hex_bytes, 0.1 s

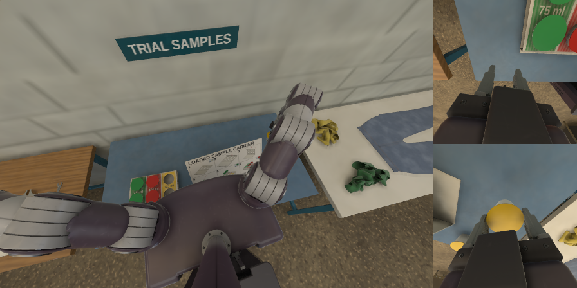R 364 797 491, 1 100 0, 56 0 83, 74. L -537 800 21, 0 100 0, 100 0 4, 42. Base. Camera 926, 0 88 48, 100 0 0

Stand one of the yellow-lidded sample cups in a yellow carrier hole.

91288A80080080080046E8008008008008008008D7800800800
